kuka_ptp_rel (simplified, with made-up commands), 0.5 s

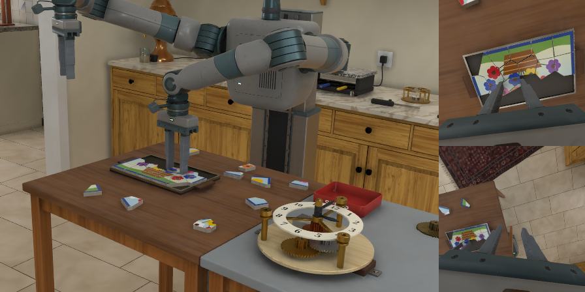R joints 117 53 -102 88 -74 100 62, 618 -401 283, 0 0 -100, -46 -89 0, 53. L joints 100 8 -112 101 -84 68 79, 532 -44 32, 0 0 -100, -18 -98 0, 48. Torso joints 657. Base. Camera 1874 923 607, -82 -50 -29, -53 85 4

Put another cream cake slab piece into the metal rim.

L: PTP_REL {A1 0.14, A2 -0.09, A3 -0.14, A4 0.34, A5 -0.47, A6 -0.09, A7 0.56}
L: GRIP(62.9)
